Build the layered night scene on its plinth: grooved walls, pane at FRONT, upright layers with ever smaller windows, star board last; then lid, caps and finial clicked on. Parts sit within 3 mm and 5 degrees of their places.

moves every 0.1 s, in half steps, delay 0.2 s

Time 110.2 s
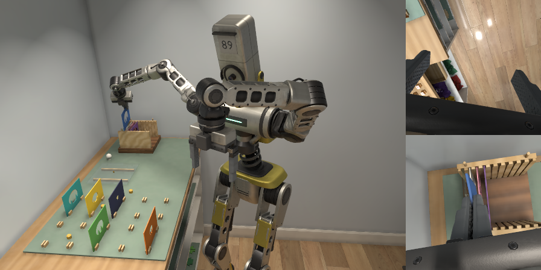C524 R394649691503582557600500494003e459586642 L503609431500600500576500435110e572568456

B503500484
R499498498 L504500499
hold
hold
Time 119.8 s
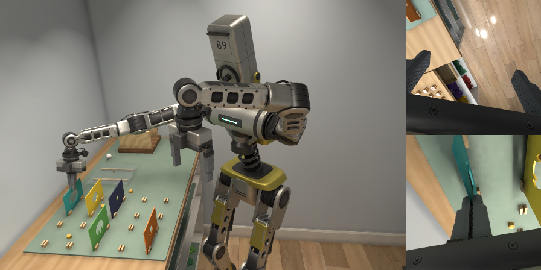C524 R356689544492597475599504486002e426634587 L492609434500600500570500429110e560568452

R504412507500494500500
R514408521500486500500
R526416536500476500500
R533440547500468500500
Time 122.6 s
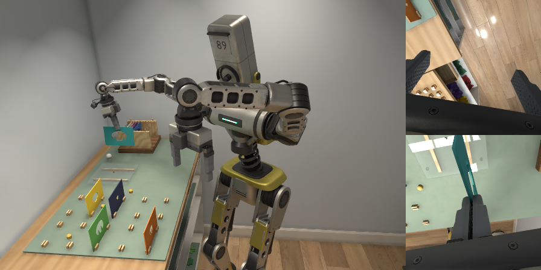C524 R395653621522597496505503600002e451604644 L492609434500600500570500429110e560568452

R516490566502462501500
R513492565501462502500
R514492567500462500500
R513490565500464500500
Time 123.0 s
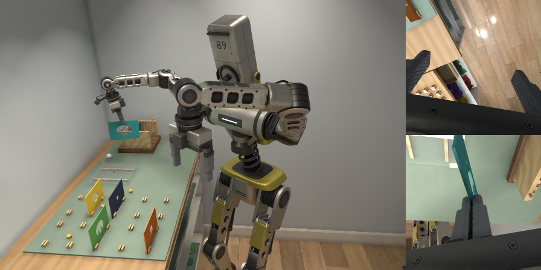C524 R399651636521598503478502597002e457599648 L492609434500600500570500429110e560568452

R513490563501464502500
R511492563501462502500
R511492563500462500500
R508490562500462500500
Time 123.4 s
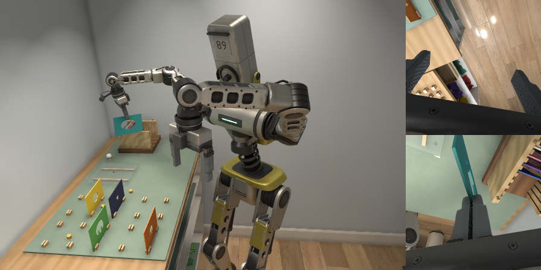C524 R402649650519598508452502588002e463595650 L492609434500600500570500429110e560568452

R508490562501462502500
R508492562501464502500e519502509
R508492560501464502500
R505492559500462500500
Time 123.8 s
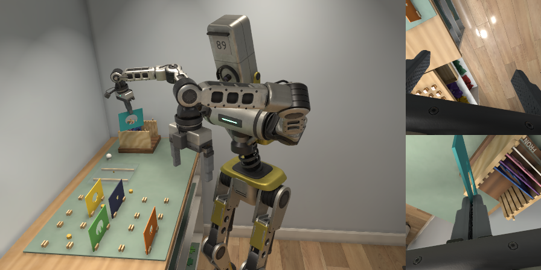C524 R404647663515598513430502571002e467593652 L492609434500600500570500429110e560568452

R505490559500462500500
R507490558501464502500
R507492558501464502500
R505498557500462500500
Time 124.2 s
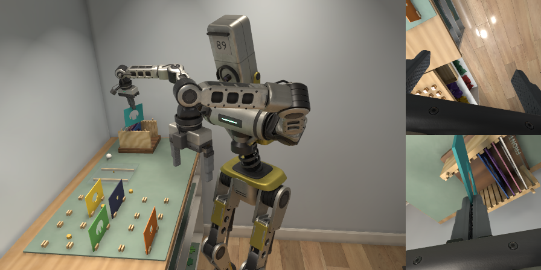C524 R405645677510598517412501547002e471594653 L492609434500600500570500429110e560568452

R502504555500462500500
R503518549501466502500
R503530541501474502500
R502534524500484500500
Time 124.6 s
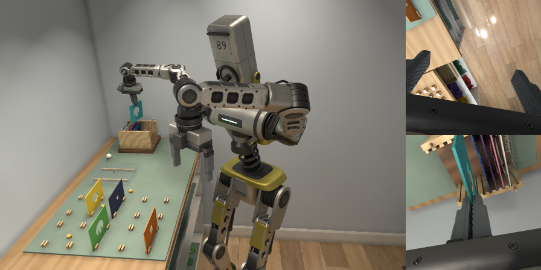C524 R406645688505598518403501524002e471595654 L492609434500600500570500429110e560568452

R500532508
R500520500
hold
hold
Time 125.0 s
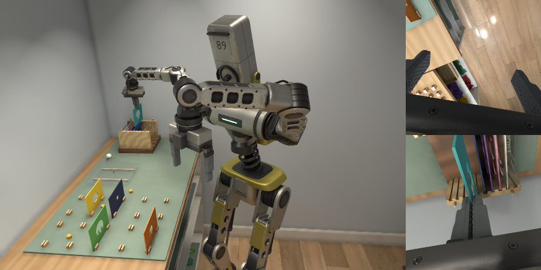C524 R406652692503598518401500514002e472597655 L492609434500600500570500429110e560568452

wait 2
R498508501500498500500
R498518501
R498520501
R500514500
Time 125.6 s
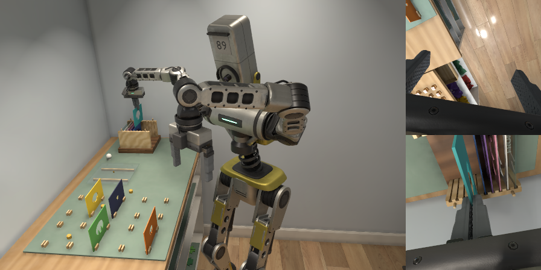C524 R406654692503598518401500514002e472598655 L492609434500600500570500429110e560568452

R501510502
R501508504
R501512502502500499500
R499520498504500501500
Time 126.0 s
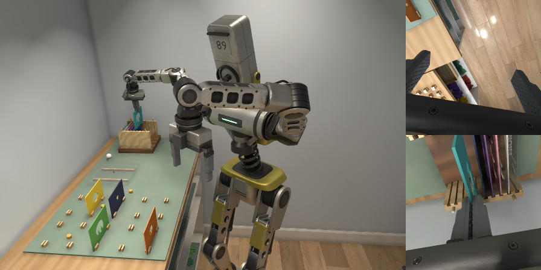C524 R406656693503598518401500514002e472599655 L492609434500600500570500429110e560568452

R499536496506500500500e505512505
R500554494508500498500
R498570492508500498500
R498576494
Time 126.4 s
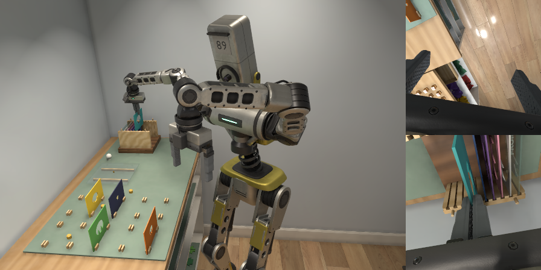C524 R406663692503598522401500514002e472601656 L492609434500600500570500429110e560568452

R499570496502500501500
R499558498
R500540500
R500526500
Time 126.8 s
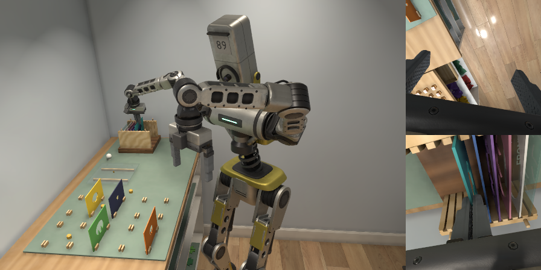C524 R406676691503597525401500514002e470604656 L492609434500600500570500429110e560568452

R500512500
hold
hold
R500502500499500498510
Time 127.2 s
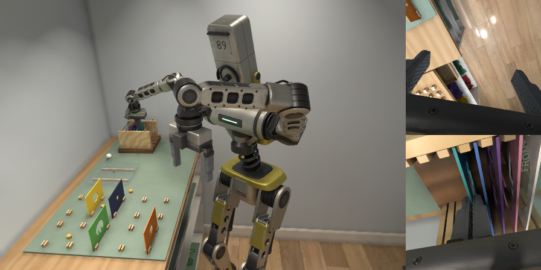C524 R406682691503597525401499514002e469605655 L492609434500600500570500429110e560568452

R500502500499500498507
R500498500
R500480500
R500460500e518492504
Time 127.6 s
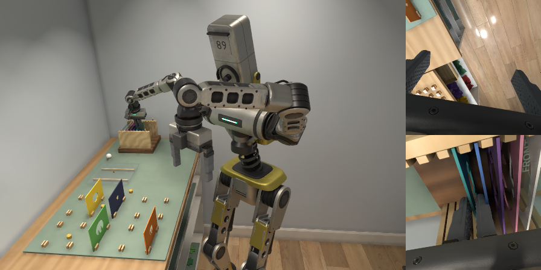C524 R406683691504597525401500514008e468606655 L492609434500600500570500429110e560568452

R500438494
R499428482
R498444447498500501500
R497472412496500501518
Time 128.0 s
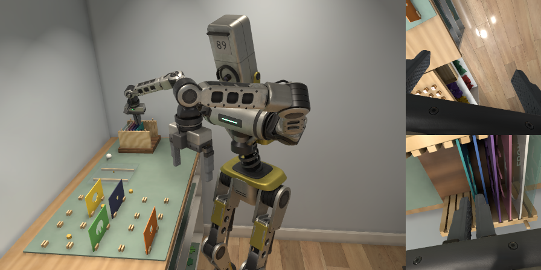C524 R406673690504597525401500514008e471604656 L492609434500600500570500429110e560568452

R496494393
R496502391496500501500e500496500
R496506391494500500500e496502499
R496508391e486502495
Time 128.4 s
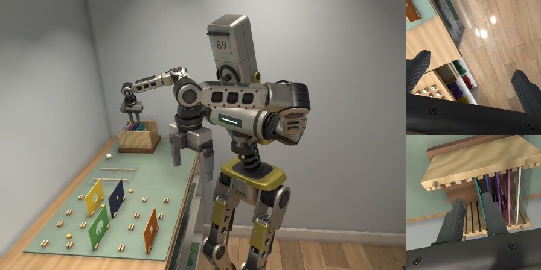C524 R405667672503597524401500514026e474598656 L492609434500600500570500429110e560568452

R494510392496500501500e480506493
R496510391496500501500
R496508391494500500500
R496508391494500500500
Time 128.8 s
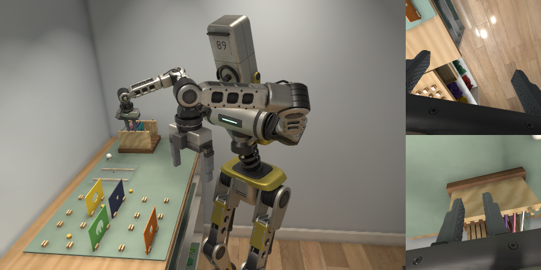C524 R404669648502598521401500514026e472599655 L492609434500600500570500429110e560568452

R496508393
R496508393496500501500
R494508394494500502500
R494508392494500500500
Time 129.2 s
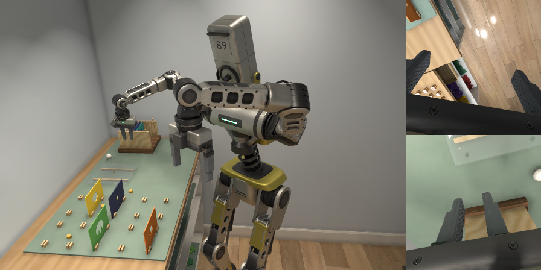C524 R403671622502598517401500514026e462602651 L492609434500600500570500429110e560568452

R496508391496500499500
R496508391496500501500
R496508393496500501500
R496508393494500500500
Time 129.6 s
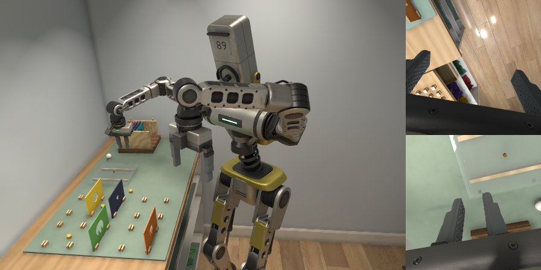C524 R403672602502599515401500514026e453607646 L492609434500600500570500429110e560568452

R494508392
R494508392496500501500
R496508391496500501500e450532429
R496508393494500502500
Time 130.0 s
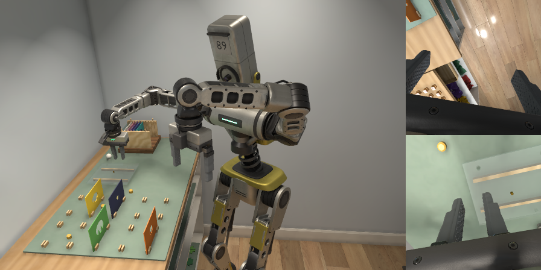C524 R401674576502599511401500514026e438619631 L492609434500600500570500429110e560568452

R494506392
R496508393496500501500
R496508391494500502500
R496508393
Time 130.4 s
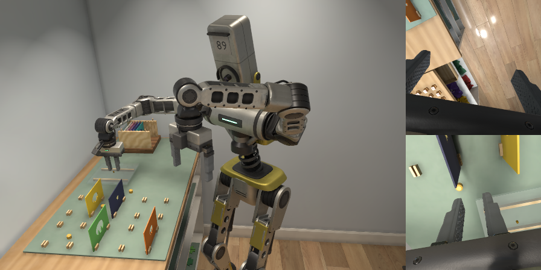C524 R401676555502600509401500514026e431623619 L492609434500600500570500429110e560568452

R496508393496500501500
R494508392494500502500
R494508392
R496508391496500501500
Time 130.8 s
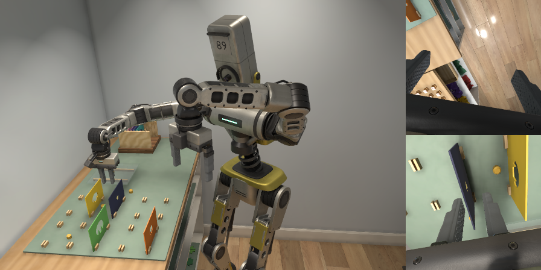C524 R400677532501600506401500514026e426628599 L492609434500600500570500429110e560568452

R496508393494500502500
R497508395
R495506404496500501500
R496506416496500501500
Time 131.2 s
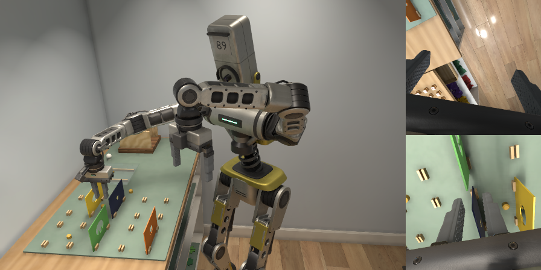C524 R399679509501600502401500514026e426629577 L492609434500600500570500429110e560568452

R496504439
R496502462
R497502482
R498502494498498501500
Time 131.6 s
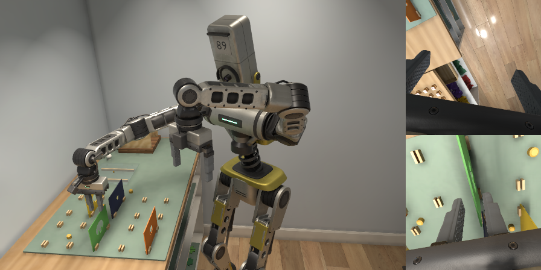C524 R398680492501600501401500514026e432627556 L492609434500600500570500429110e560568452

R500500500
R500500500498500501500
R500500500
hold
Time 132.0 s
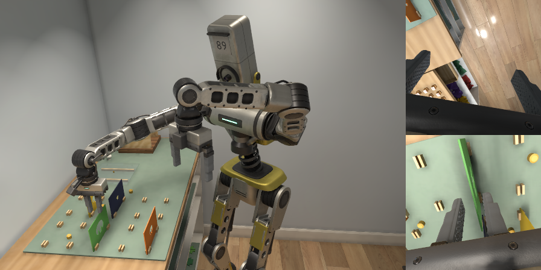C524 R398680492500600500401500514026e432627555 L492609434500600500570500429110e560568452

R500502500
R501510502
R501522502
R501532502
R500538500
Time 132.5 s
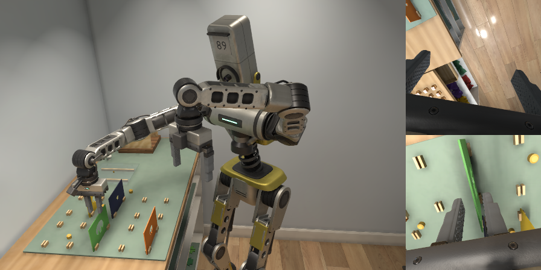C524 R398681492500600500401500514026e432628556 L492609434500600500570500429110e560568452

R500532500
R500522500
R500512500
hold
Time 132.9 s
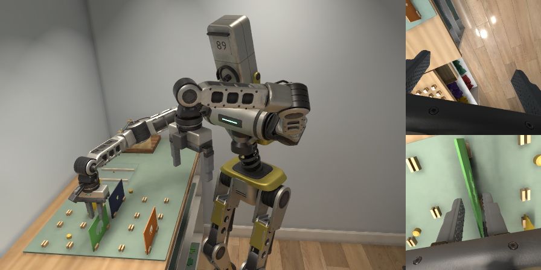C524 R398688492500600500401500514026e433631555 L492609434500600500570500429110e560568452

hold
R502498499500500500474
hold
R500500500
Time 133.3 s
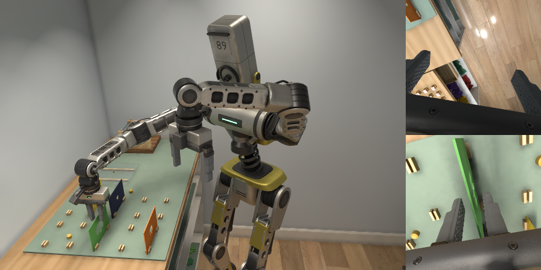C524 R398690492500600500401500514026e433631555 L492609434500600500570500429110e560568452

hold
R500496500
R500480500
R500456500
R500430500
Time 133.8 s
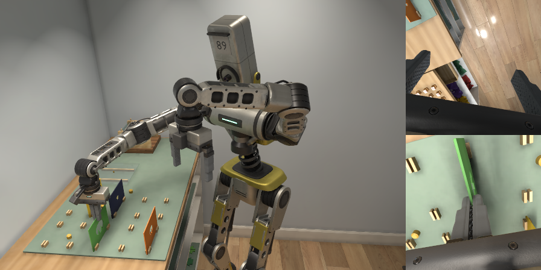C524 R398689492500600500401500514002e433631555 L492609434500600500570500429110e560568452

R501408502
R499398513
R501398527
R504412553
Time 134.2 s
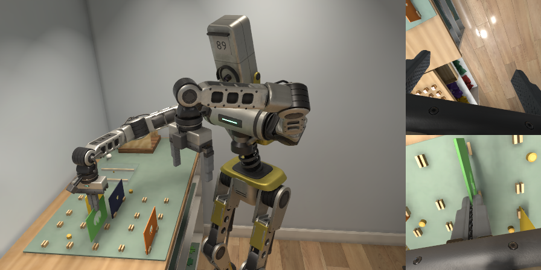C524 R398673492500600500401500514002e430623557 L492609434500600500570500429110e560568452

R506430577
R505452596
R505472604e481494608
R509490610499500498500e488492617
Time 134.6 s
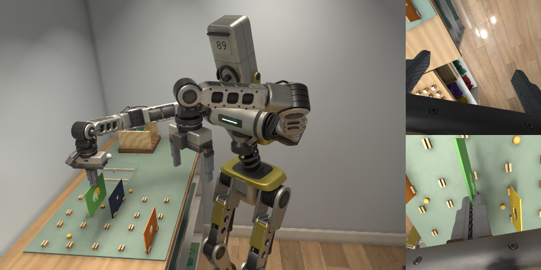C524 R399655505499600499401500514002e425618573 L492609434500600500570500429110e560568452

R509498611e498498616
R507500612e509508610
R507498610500500500500 Le502496499
R507498610e525500609
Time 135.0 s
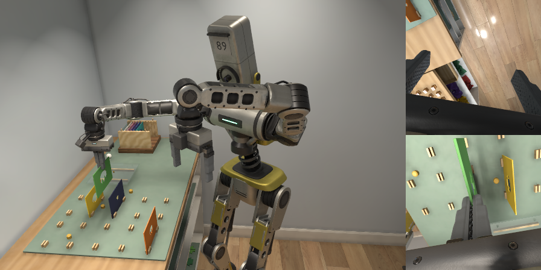C524 R400652525500600499401500514002e424617591 L492609434500600500570500429110e560569452

R507498610499500498500e530488606
R507496610498500499500
R507498610
R506496608
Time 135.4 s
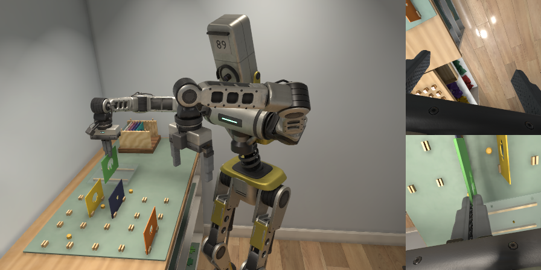C524 R402652549499600498401500514002e429617614 L491609434500600500570500429110e560568452

R509496610
R507498610500500500500
R507496610e573474574
R507496610e571472564
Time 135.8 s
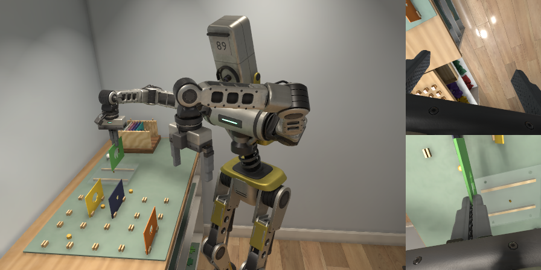C524 R403651573500600497401500514002e440614634 L492609434500600500570500429110e560569452

R506496608498500501500
R506498608
R507496610
R507496610
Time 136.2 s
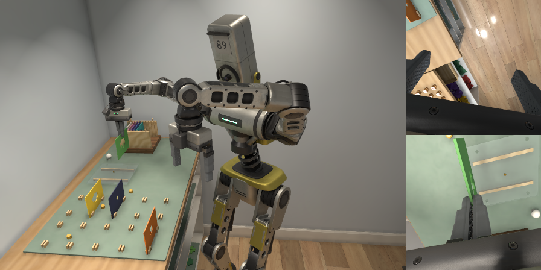C524 R405650599499600496401500514002e460608651 L492609434500600500570500429110e560568452

R507498610e557496526
R507498610500500500500
R507496610
R509496610500500500500
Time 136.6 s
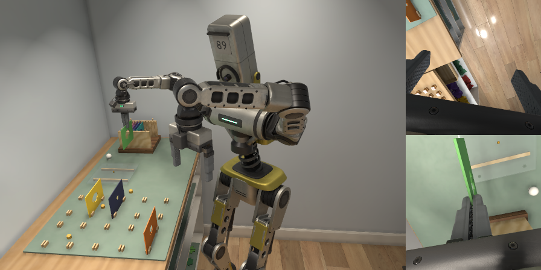C524 R406650620499600495401500514002e470606656 L492609434500600500570500429110e560568452

R509496610500500500500
R507498610
R507496610500500500500e516504504
R507496610
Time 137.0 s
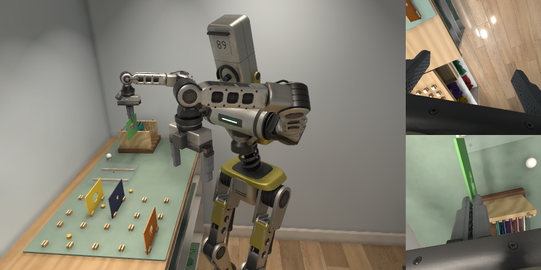C524 R408649643499600494401500514002e479605659 L492609434500600500570500429110e560568452

R506498608500500500500
R507500610500500500500
R506500608
R505504598500500500500
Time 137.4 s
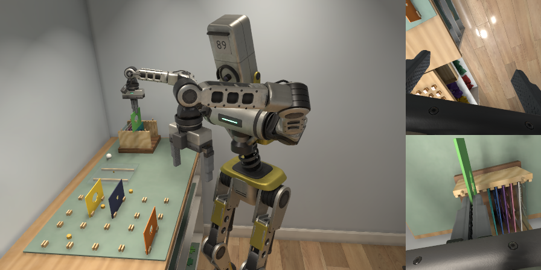C524 R409648667499600493401500514002e480605659 L492609434500600500570500429110e560568452

R503510582
R500518554
R499522529
R499514511
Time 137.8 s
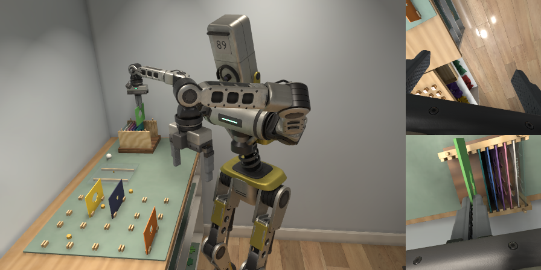C524 R411649688499600492401500514002e474605657 L492609434500600500570500429110e560568452

hold
hold
hold
hold
R498510499498500501500
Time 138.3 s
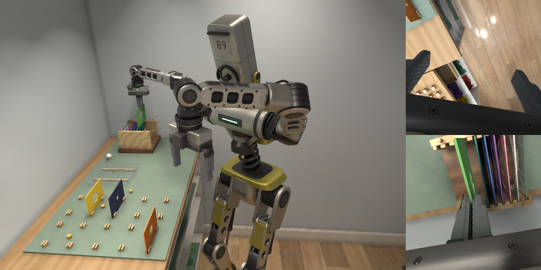C524 R411652692499600493401500514002e471606656 L492609434500600500570500429110e560568452

R497518497
R497518497
R498514501
R501510504
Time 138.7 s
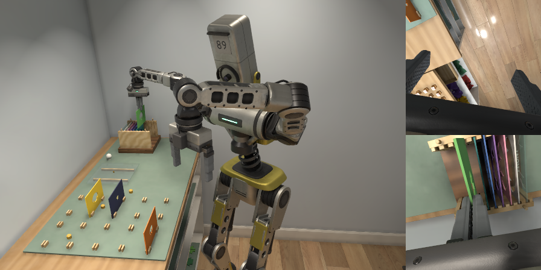C524 R411655692499600492401500514002e471607656 L492609434500600500570500429110e560568452

R501510504
R501514502502500499500
R499520498504500499500
R498536494506500500500e515520508
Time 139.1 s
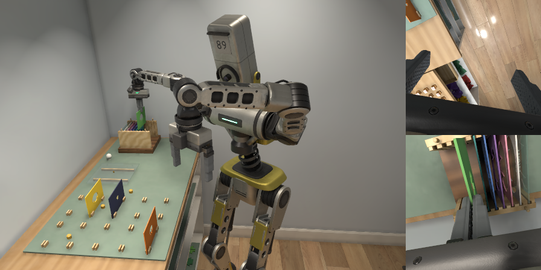C524 R411657692499600492401500514002e471608656 L492609434500600500570500429110e560568452

R498554492508500500500
R498570492506498498500
R500576494506500498500
R499568496
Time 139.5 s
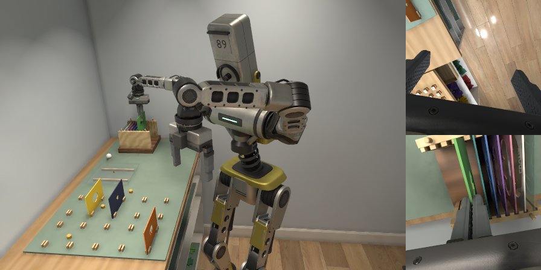C524 R410667691500600497401500514002e474611658 L492608434500600500570500429110e560568452

R500556500
R500540500
R500526500
R500512500
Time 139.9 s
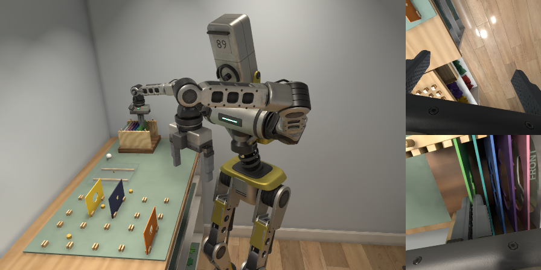C524 R410681691500600499401500514002e474616658 L492609434500600500570500429110e560568452

hold
hold
R498502501
hold
hold
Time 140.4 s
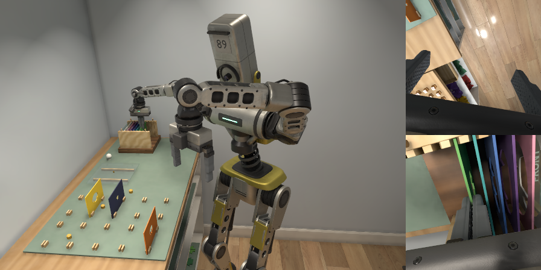C524 R410682691500600499401500514002e473617658 L492609434500600500570500429110e560568452

hold
R500502500500500500510
R500502500500500500507
R500500500
R500484500
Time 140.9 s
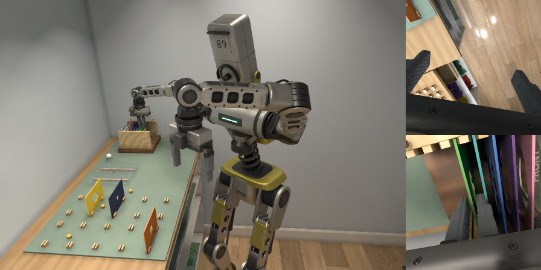C524 R410683691500600499401500514012e473617657 L492609434500600500570500429110e560568452

R500464500
R500442494
R498428484
R492442455
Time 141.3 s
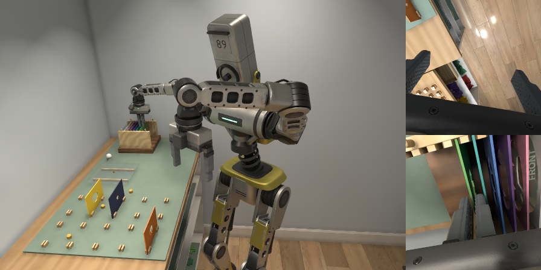C524 R410678690500600499401500514008e474615658 L492609434500600500570500429110e560568452

R483470420500500500518e520492505
R477492398
R478504394
R480510394
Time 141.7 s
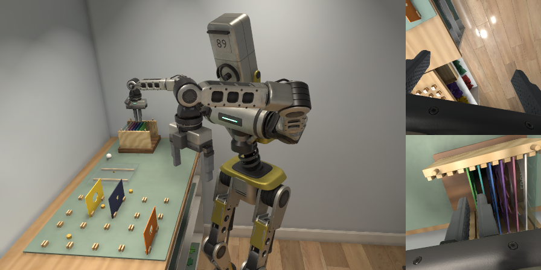C524 R407667675500600500401500514026e477610659 L492608434500600500570500429110e560567451

R478510394
R478510394e475504492
R478510394e470506489
R478510394e463508487
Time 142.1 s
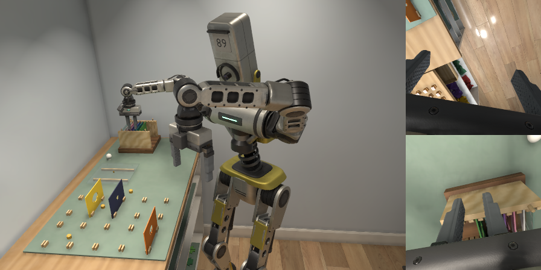C524 R403670652500600500401500514026e474610658 L492609434500600500570500429110e560567451

R478508394
R478510396
R478512396
R478510394
